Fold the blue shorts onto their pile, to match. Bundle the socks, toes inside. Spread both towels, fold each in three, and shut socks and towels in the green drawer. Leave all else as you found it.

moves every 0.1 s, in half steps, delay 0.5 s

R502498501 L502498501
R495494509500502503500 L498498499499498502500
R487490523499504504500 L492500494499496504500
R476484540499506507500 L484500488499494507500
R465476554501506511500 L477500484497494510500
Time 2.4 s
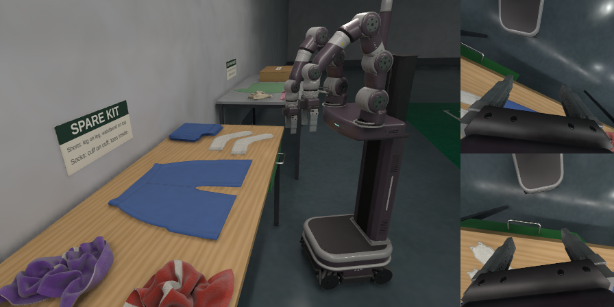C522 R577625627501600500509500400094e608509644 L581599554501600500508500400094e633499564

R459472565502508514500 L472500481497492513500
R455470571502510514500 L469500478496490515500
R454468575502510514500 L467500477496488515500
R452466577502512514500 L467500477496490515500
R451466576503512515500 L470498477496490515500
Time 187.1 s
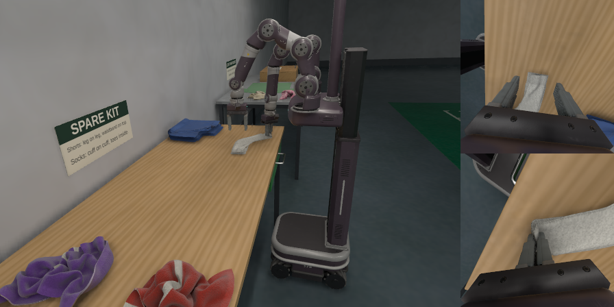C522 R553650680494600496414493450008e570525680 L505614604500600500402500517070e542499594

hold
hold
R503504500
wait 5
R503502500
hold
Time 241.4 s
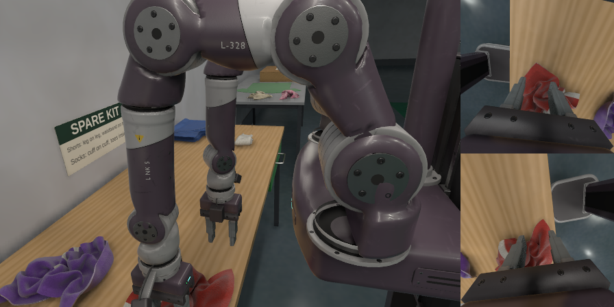C522 R490627403498600500598502479046e505502406 L466627346499600501406498534047e483502343

R504532488498480503500 L502530501500526503500
R505536491499484502500 L502536501502522501500
R504538495500490500500 L502540501
R504538498 L502540501
R503532500 L502534501499500502500
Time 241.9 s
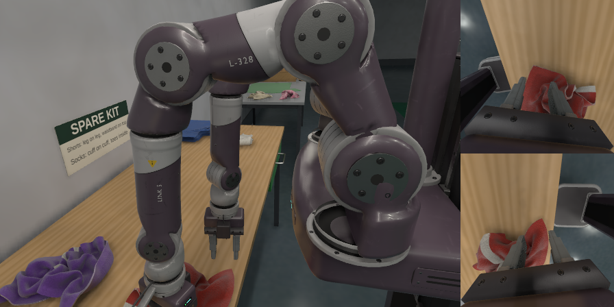C522 R491635399496600500600504500046e508511404 L467635347497600503420496560047e486511342

R502524501 L503526500
R502512501 L502512501
hold
L502498501
hold
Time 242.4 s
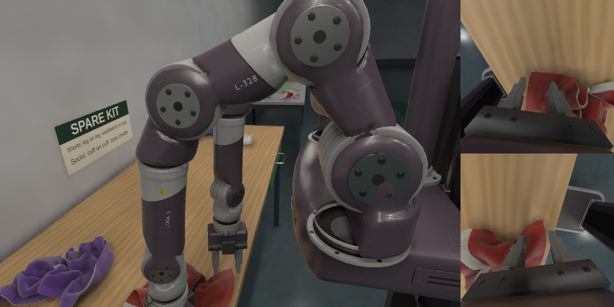C522 R492645397495600499599505511046e507521402 L467646347497600504428495569047e486522342

hold
R502500501
R502502501 L503500500
R502502501 L503502500
R503502500 L502502501
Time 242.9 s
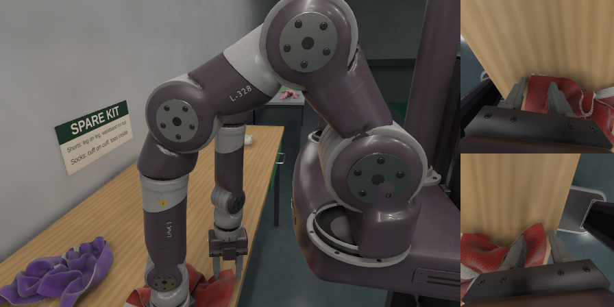C522 R492648397495600499599505510046e508523403 L467648347496600503428495569047e486523342

R503504500 L502502501
R502504501 L502502501
R502504501 L503502500
R502502501 L502502501
R502502501502500501492 L502502501500500500492
R497500500 L498500503
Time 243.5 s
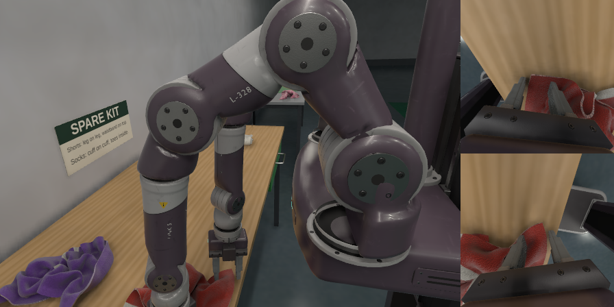C522 R492649397495600499599505510046e507524403 L467649347496600503428495569047e486524342

R496500499500500500493 L496498505500500500493
R493500499 L495498506
R494502501500500500493 L497502508500500500492
R494504501 L495502506
R494502501499500502492 L495502506500500500493
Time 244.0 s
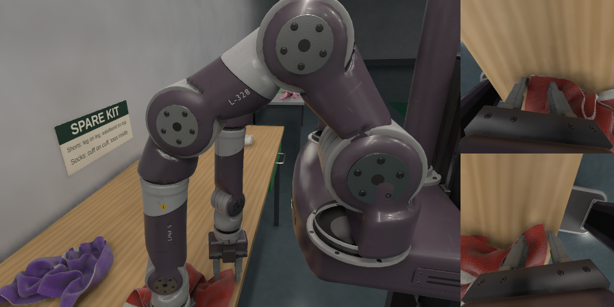C522 R491650397495600499599505510038e508525403 L467650347496600503428495569039e485525342

R493502499 L497502508
R493502499500500500492 L497500508500500500492
R494502501500500500492 L496502505500500500492
L500502503500500500495
hold
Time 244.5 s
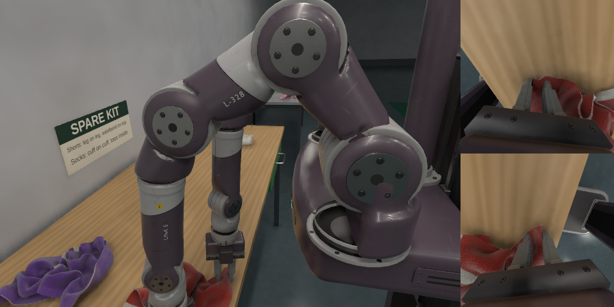C522 R489650397494600499599506510016e506525403 L465650349496600503428495569016e484526343

hold
R502504501
hold
hold
R502502501
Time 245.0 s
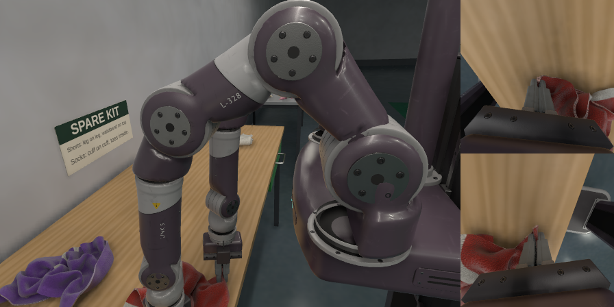C522 R488650397494600499599506510007e505525402 L464650350496600503428495569004e483526344

hold
hold
L503504500
R502504501
L502502501
hold
hold
R502502501
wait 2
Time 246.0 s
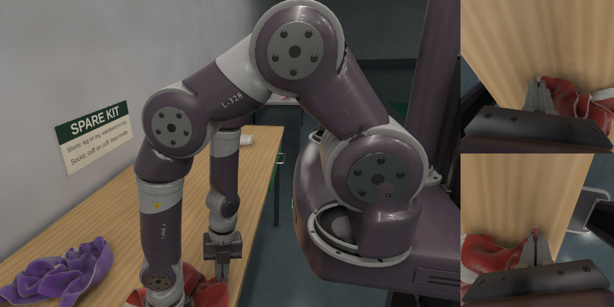C522 R488650397494600499599506510007e505525402 L464650350496600504428495569004e483526344

R502504501
hold
hold
hold
hold
R502502501
hold
R500504500
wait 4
L503504500
R502502501
L503502500
hold
R502504501
hold
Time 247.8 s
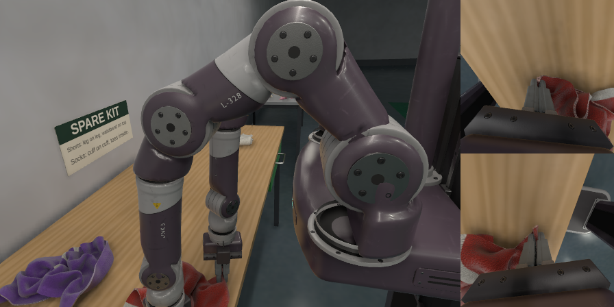C522 R488650397494600499599506510007e505525402 L464650350496600504428495569004e483526344

hold
L503504500
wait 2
R502502501 L503502500
hold
R500504500
L503504500
hold
L503502500
hold
R502502501
L503504500
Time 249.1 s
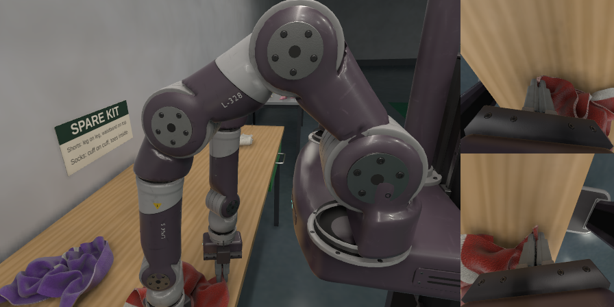C522 R488650397494600499599506510007e505525402 L464650350496600504428495569004e484526344

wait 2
R499490504501502498500 L500490503498498499500
R495474509501504496500 L499472504498494499500
R490456513501506496500 L497454508497492498500
R489444514501510496500 L494442508498488496500
R488440516501510496500 L497438508497488495500
R489442517501510496500 L497440508497488495500
R490442520501508496500 L494440511497488498500
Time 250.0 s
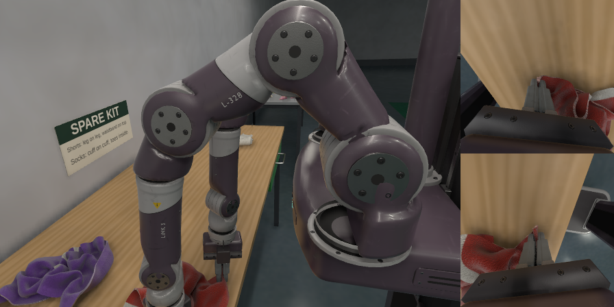C522 R488648397495600499599505509007e503522402 L464649350497600503427495568004e483523344

R486438525501508498500 L492436517500486500500
R482434529500510503500 L491432521502484501500
R479430530499510504500 L491430521500484503500
R479430530502508504500 L491430521502486504500
R478432531502508504500 L490432520502486504500
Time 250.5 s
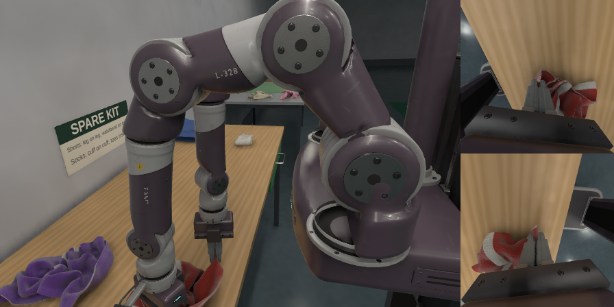C522 R484633401499600500600501501007e496506405 L462634352499600500420499561004e483508347

R477432530502508504500 L488432521502484504500
R477432530502510504500 L490432523502484504500
R479432530501510506500 L490432523502486504500
R479430530501508506500 L491432521502486504500
R478430528502508507500 L488430519505488507500
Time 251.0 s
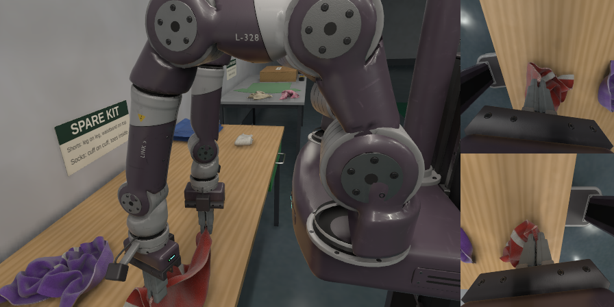C522 R479616409496600501600504493006e502491413 L459616357496600501413496549004e491494347

R479430524503506510500 L486430517505490509500
R480428522503504512500 L485428516506492512500
R480426522503504515500 L484426518505494514500
R479426524503504515500 L484428518505494514500
R477426523503504515500 L485428516505494514500
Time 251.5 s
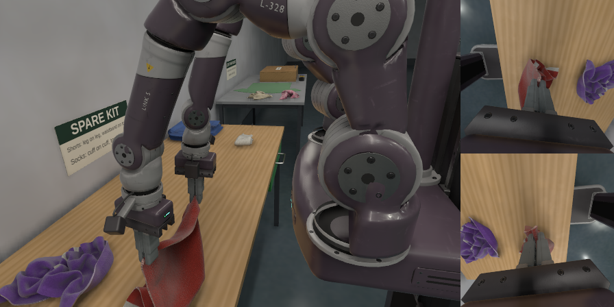C522 R472597417491600502598509485006e512478419 L455597363491600502408491537004e500483347

R477428523505504514500 L485428516505494514500
R477426523505504514500 L482426516506494515500
R480428522502504514500 L483428515506494515500
R481432521502504514500 L486432515506494512500
R485442516501504511500 L489442514504496511500
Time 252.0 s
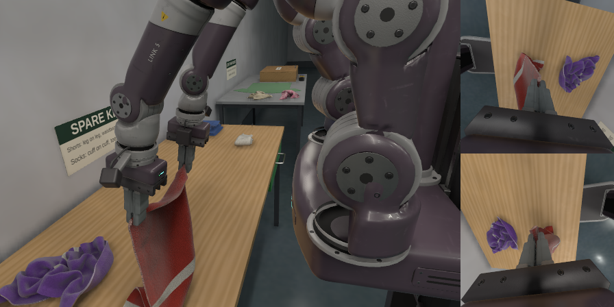C522 R466578423479598505596522481006e525469422 L451578367479598505407479531004e511474344

R489454514501504508500 L490456510503496510500
R493470509502502507500 L493470505
R496486505 L498486503
R500496500 L500496500502500501500
hold
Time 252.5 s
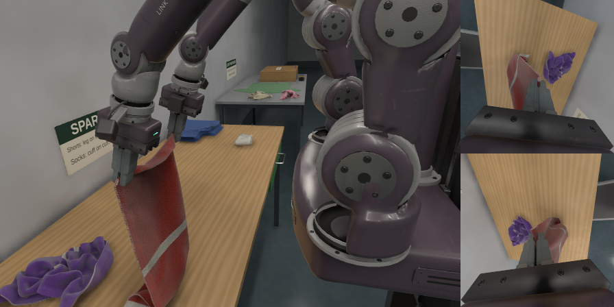C522 R460559429467594508592534479006e535463424 L446559372467594509409466524004e519469341

hold
hold
R503490500e500492500 L504490501e503492500
R503478500e500480500 L503478500e502480501
R503466500e497468500 L503466500e500466500
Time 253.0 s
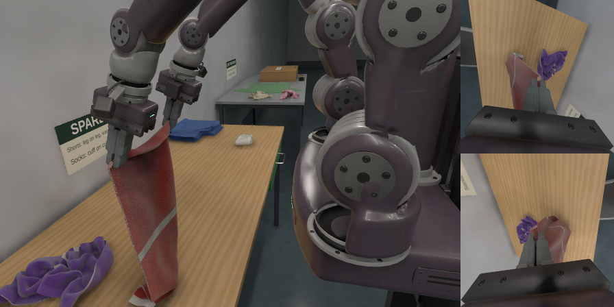C522 R458554431464593509590537478006e537463424 L444554373464593509410463523004e521468341

R503456500e500460500 L503456500e500458500
R503446500e503456500 L503446500e504456498
R503446500e503456500 L501448498e504456498
R503452500500500500500e500458500 L501454498e500458500
R501458498e497460500 L503458500e500458500
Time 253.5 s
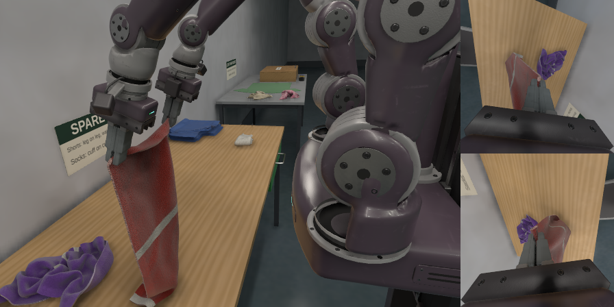C522 R459551430464593509590537478006e537459424 L445551373464593509410463523004e521464341

R501458498e498460499 L503458500e500458500
R503458500e500458500 L501456498e500458500
R503458500e500458500 L501456498e500458500
R504458498e500458500 L503456500e500460500
R504456498e500458500 L503456500e502460501
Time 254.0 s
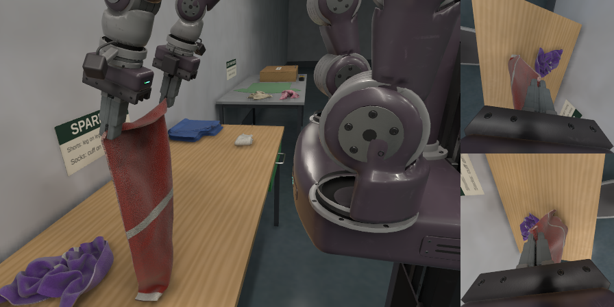C522 R459538431464593509590537478006e538447424 L445538373464593509410463523004e521453341

R503456500e500458500 L503456500e500458500
R502456501e499458502 L503458500e500458500
R503456500e500458500 L503458500e500458500
R503462500e497460500 L503460500e499458502
R503472500e493464499 L503472500e496464502
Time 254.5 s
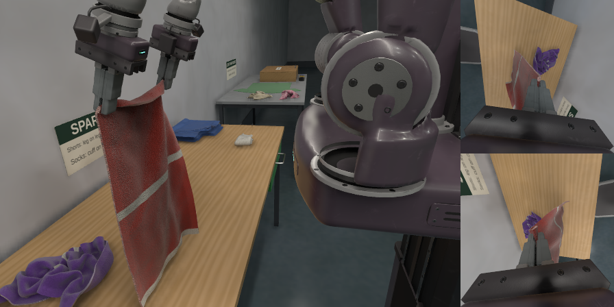C522 R459527430464593509590537478006e538436424 L445527373464593509410463523004e521441341

R503484500e494478501 L503484500e496480502
hold
hold
hold
hold
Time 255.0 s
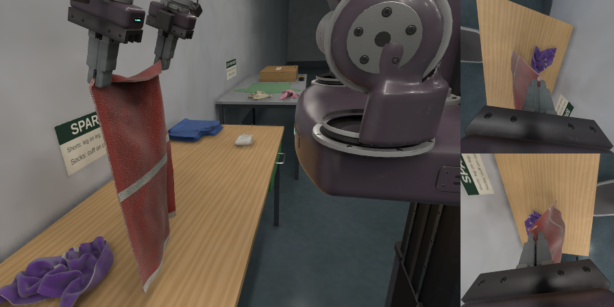C522 R458516430464593509590537478006e537425424 L445516373464593509410463523004e521430341

hold
R503498500
hold
hold
hold
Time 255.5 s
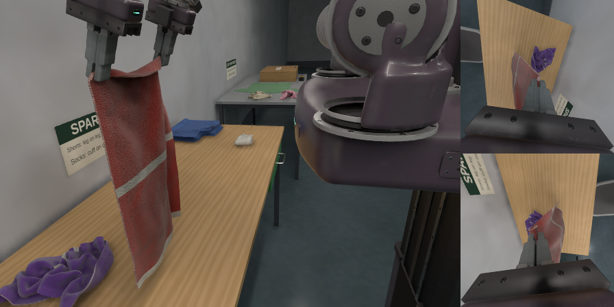C522 R458516430464593509590537478006e537424424 L445516373464593509410463523004e521429341

hold
L503498500
hold
hold
hold
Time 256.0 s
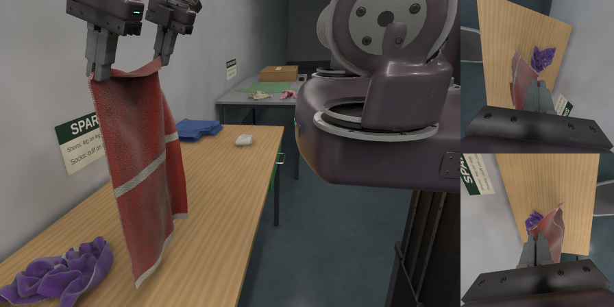C522 R458516431464593509590537478006e537424424 L445516373464593509410463523004e521429341

hold
hold
hold
hold
hold
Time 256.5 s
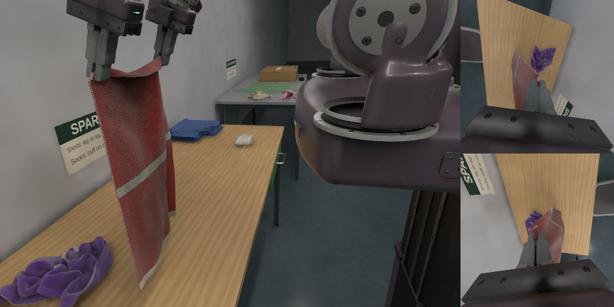C522 R458516430464593509590537478006e537424424 L445516373464593509410463523004e521430341

hold
hold
hold
hold
hold
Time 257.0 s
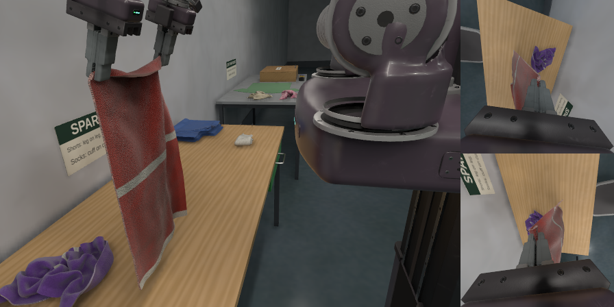C522 R459516430464593509590537478006e537424424 L445516373464593509410463523004e521429341

hold
hold
hold
hold
hold
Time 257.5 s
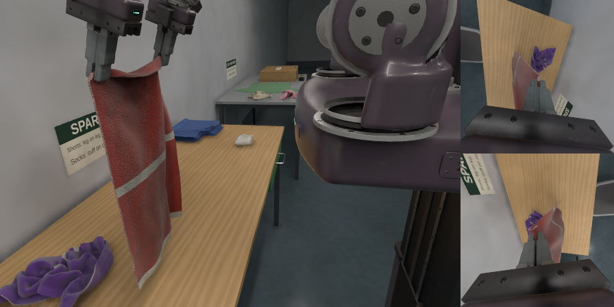C522 R458516431464593509590537478006e537424424 L445516373464593509410463523004e521429341

hold
hold
hold
hold
hold
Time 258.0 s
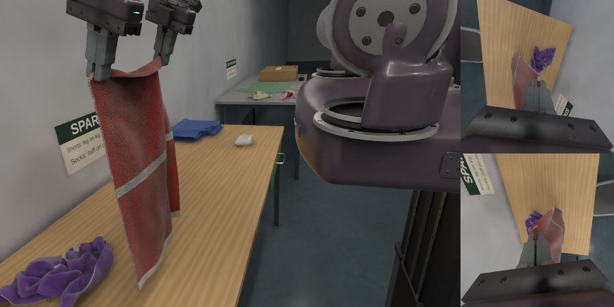C522 R458516431464593509590537478006e537424424 L445516373464593509410463523004e521430341

hold
hold
hold
B500499500
B501495500
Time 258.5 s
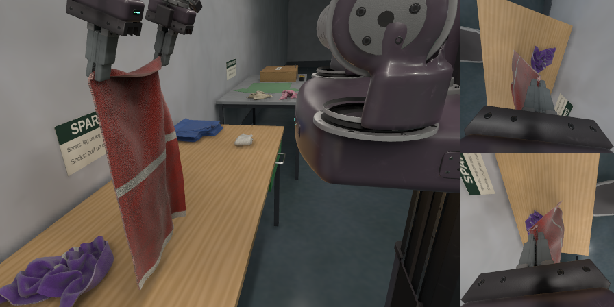C522 R458516430464593509590537478006e537424424 L445516373464593509410463523004e521430341

L503498500 B503489500
B505483500
B507477500
B509470500
B510464500
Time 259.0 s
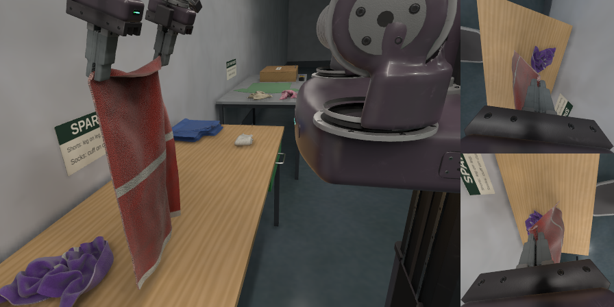C522 R459515431464593509590537478006e537424425 L445516373464593509410463523004e521429342

B512460499
B513455499
B514450500
B515446500
B517443499
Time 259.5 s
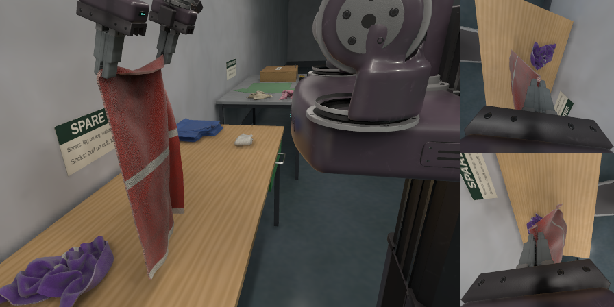C522 R458515443464593509590537478006e536424439 L444516385464593509410463523004e520430356

B518439499
B519436500
B519433500
B520431500
B520430499
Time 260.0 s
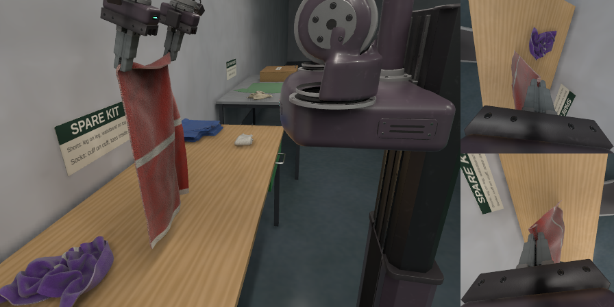C522 R457515470464593509590537478006e535424467 L443516413464593510410463523004e519430384

B520430499
B520429499
B520429500
B520431500
B520432500
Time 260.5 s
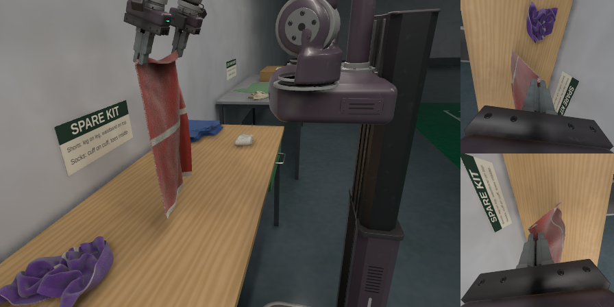C522 R456515508464593509590537478006e534424505 L442516450464593509410463523004e518430422

B519434499
B518436499
B518440499
B517443500
B515447500
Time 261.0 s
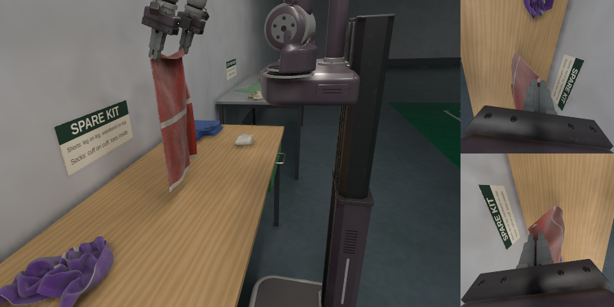C522 R455516548464593509590537477006e533424545 L441515491464593509410463524004e517429462

B514451500
B513456500
B511461500
B509466499
B508472499
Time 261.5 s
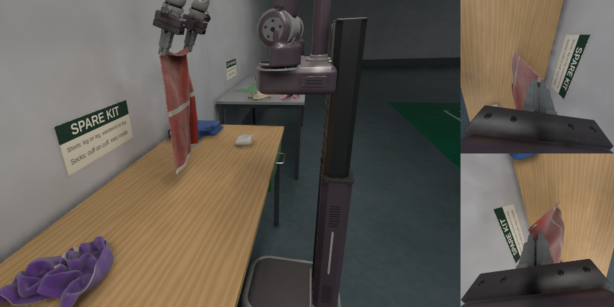C522 R454516583464593509590537477006e532424578 L440516525464593509410463524004e516429495

B507478500
B505484500
B503490500
B501495500
hold
